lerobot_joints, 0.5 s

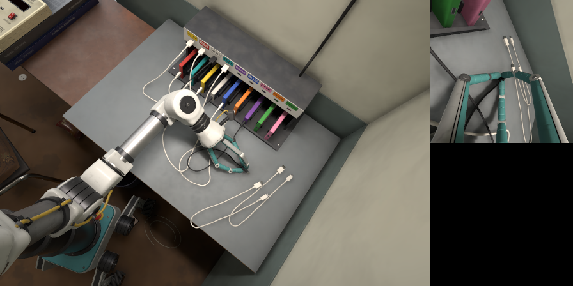R joints 14 -5 20 79 -63 -86 148, 413 -552 15, -19 -79 -59, -91 -8 40, 6, tips 0 -9 199, 7 2 198, -10 7 200. Torso joints 465. Base. Camera 180 -464 841, 32 3 -95, 33 -94 8
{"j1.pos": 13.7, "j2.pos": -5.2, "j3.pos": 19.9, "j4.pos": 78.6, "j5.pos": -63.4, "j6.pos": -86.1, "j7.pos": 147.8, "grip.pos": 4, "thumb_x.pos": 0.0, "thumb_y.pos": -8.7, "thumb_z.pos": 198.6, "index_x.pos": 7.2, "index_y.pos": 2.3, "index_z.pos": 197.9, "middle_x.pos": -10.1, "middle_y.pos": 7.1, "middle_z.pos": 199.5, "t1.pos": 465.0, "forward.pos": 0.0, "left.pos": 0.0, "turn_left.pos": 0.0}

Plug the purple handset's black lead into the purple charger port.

{"j1.pos": 13.8, "j2.pos": -5.3, "j3.pos": 19.9, "j4.pos": 79.6, "j5.pos": -63.5, "j6.pos": -86.6, "j7.pos": 146.9, "grip.pos": 0, "thumb_x.pos": 0.0, "thumb_y.pos": -5.4, "thumb_z.pos": 197.3, "index_x.pos": 4.0, "index_y.pos": 1.8, "index_z.pos": 197.0, "middle_x.pos": -3.6, "middle_y.pos": 1.8, "middle_z.pos": 196.7, "t1.pos": 465.0, "forward.pos": 0.1, "left.pos": 0.1, "turn_left.pos": 0.0}
